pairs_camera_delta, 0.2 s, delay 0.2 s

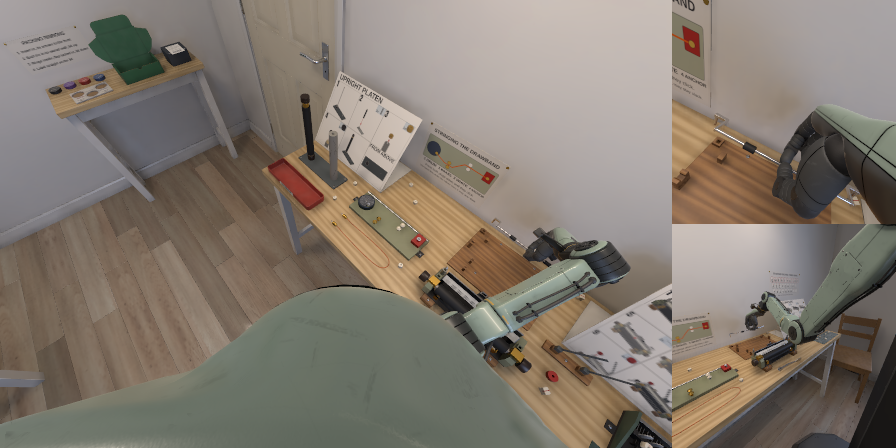R 586 84 780, -14 38 91, 77 -54 34, 0, tips 22 47 128, 25 64 130, 8 54 76, -13 51 68. Base. Camera 801, 0 -54 -84

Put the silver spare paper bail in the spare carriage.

position x=-28 y=-20 z=-77 rotation rx=+1.1 ry=+0.8 rz=-1.0 thumb thumb_x=+0 thumb_y=+5 thumb_z=-2 index index_x=+1 index_y=-6 index_z=-3 middle middle_x=+0 middle_y=+0 middle_z=+0 ring ring_x=+0 ring_y=+0 ring_z=+0 | base forward=+0 left=+0 turn_left=+0.0
